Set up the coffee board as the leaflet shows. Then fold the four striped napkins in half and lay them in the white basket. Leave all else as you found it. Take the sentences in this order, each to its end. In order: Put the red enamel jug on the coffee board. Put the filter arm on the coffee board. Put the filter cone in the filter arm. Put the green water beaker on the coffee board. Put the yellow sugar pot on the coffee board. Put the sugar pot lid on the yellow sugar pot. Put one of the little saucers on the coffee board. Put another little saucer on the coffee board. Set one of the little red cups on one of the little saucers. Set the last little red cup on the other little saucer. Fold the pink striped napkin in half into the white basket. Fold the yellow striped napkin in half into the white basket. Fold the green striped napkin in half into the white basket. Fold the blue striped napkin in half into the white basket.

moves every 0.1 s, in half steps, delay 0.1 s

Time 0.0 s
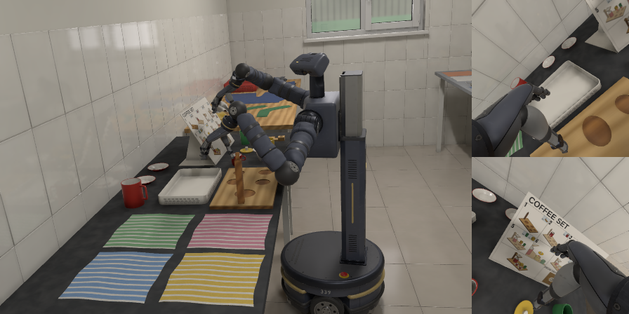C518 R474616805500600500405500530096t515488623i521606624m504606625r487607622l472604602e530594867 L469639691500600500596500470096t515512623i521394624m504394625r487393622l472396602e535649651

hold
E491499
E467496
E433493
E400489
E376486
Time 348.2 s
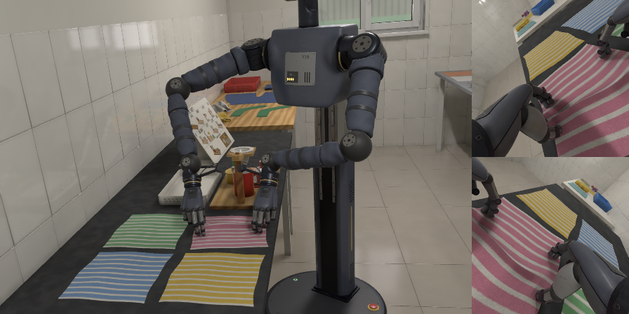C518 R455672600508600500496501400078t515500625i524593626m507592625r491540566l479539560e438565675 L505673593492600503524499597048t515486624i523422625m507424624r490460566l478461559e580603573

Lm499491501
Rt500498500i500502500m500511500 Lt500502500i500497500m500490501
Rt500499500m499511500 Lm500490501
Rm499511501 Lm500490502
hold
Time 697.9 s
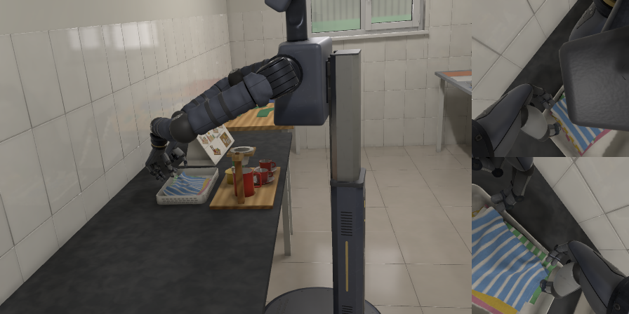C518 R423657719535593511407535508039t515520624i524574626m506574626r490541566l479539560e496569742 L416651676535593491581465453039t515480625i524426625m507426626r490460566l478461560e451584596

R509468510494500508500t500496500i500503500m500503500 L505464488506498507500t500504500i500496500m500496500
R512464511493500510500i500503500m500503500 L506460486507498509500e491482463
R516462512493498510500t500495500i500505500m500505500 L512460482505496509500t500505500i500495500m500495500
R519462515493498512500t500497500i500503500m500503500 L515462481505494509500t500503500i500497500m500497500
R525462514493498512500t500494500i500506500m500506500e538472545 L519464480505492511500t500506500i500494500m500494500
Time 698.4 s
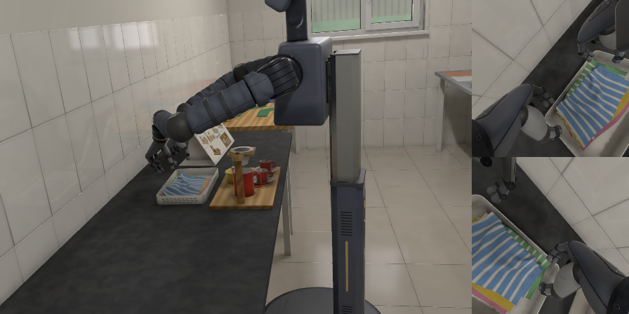C518 R425649722528596507404527506050t515515624i524579626m507579626r490541566l479539560e502565752 L417642673529596496584473453050t515485625i524421625m507420626r490460566l478461560e449581587

R527462515493498512500t500497500i500503500m500503500e542474544 L521466477505490511500t500503500i500497500m500497500
R529464515493498510500t500492500i500507500m500507500 L523468477503488510500t500508500i500492500m500493500
R529464515493498510500t500497500i500503500m500503500 L524468476503488510500t500503500i500497500m500497500
R532466516495498510500t500492500i500508500m500508500 L525470478503490510500t500509500i500492500m500492500
R530466516496500509500t500496500i500504500m500504500 L523472477500490508500t500504500i500496500m500496500
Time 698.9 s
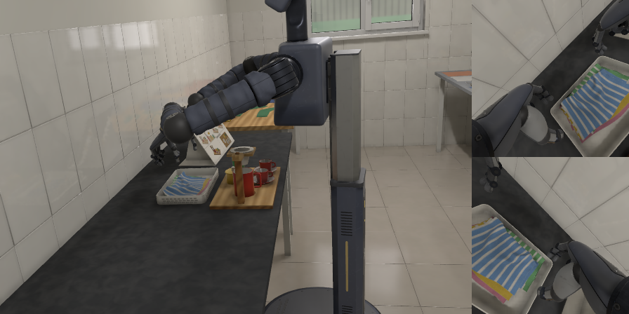C518 R432639725517599501401517502066t515507624i524587626m507587626r490541566l479539560e513559763 L422633667519598502590484460066t515493625i524413625m507413626r490460566l478461560e450579576

R528464517496500507500t500491500i500509500m500509500 L523474477500492506500t500509500i500491500m500491500
R528466517495500505500t500495500i500504500m500504500 L522474475500494506500t500505500i500496500m500496500
R528468517495500505500t501491500i500509500m500509500 L522476475502494506500t501509499i500494500m500491499
R528470517495500505500t501495500i500505500m500505500 L520476476502494506500t501505500i500495500m500495500
R525472516495500504500t500493499i500506499m500508500 L521480477499496504500t500507499i500492499m500492500
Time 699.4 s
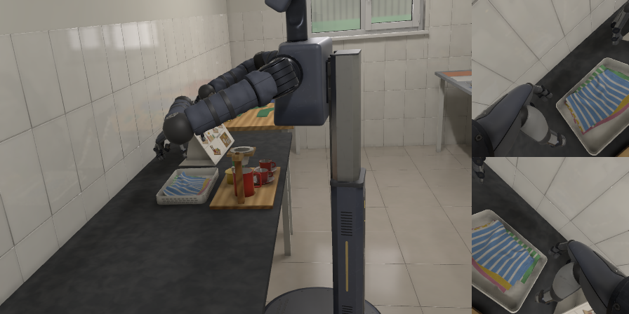C518 R439630730509600497400509502087t515496625i524598626m507597626r490541566l479539560e525556771 L428626661512599505594491467086t515504625i524403626m507403626r490460566l478461560e451577569

R523476514497500503500t500495499i500504499 L517484480499496502500t500503500i500496500m500497500e500488485
R515484510m500505499 L511490487t500504499i500496499m500496500
R510490505t500498499 L505494490
L503498495500500500500
hold
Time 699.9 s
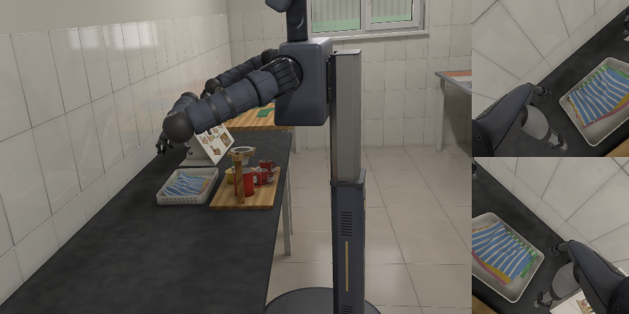C518 R444625733507600495400507501096t515489623i524604625m507606625r490541566l479539560e533554774 L432622657509599505595493470096t515512623i524395625m507395626r490460566l478461560e451575565

R500500500
hold
hold
hold
R500500500 L502498499
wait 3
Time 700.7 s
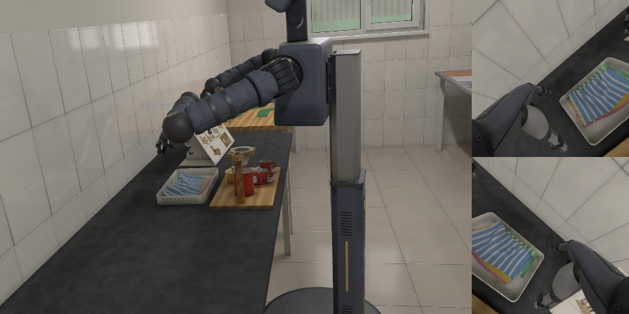C518 R444624733507600495400507501096t515488623i524604625m507606625r490541566l479539560e533554774 L432622656509599505595493470096t515512623i524394624m507394626r490460566l478461560e451575565

hold
hold
hold
hold
hold
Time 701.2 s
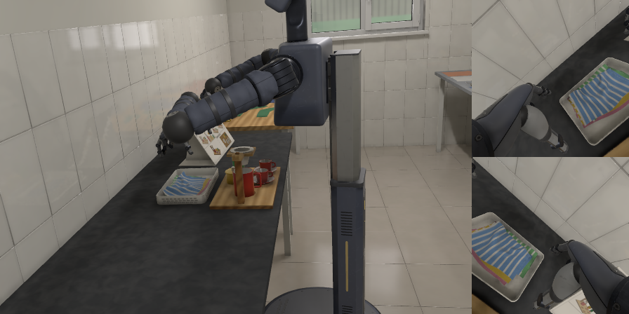C518 R444624733507600495400507502096t515488623i524604625m507606625r490541566l479539560e533554774 L432622656509599505595493470096t515512623i524394624m507394626r490460566l478461560e451575565

hold
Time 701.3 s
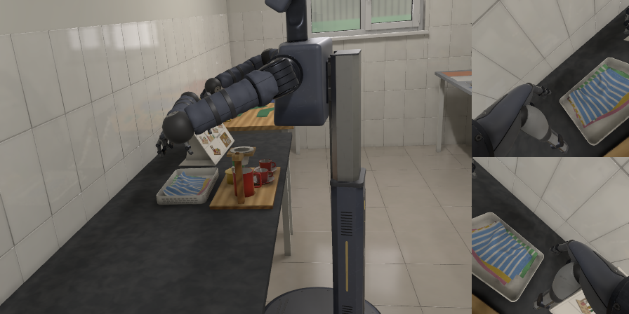C518 R444624733507600495400507502096t515488623i524604625m507606625r490541566l479539560e533554774 L432622656509599505595493470096t515512623i524394624m507394626r490460566l478461560e451575565

hold
hold
hold
hold
hold
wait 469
done
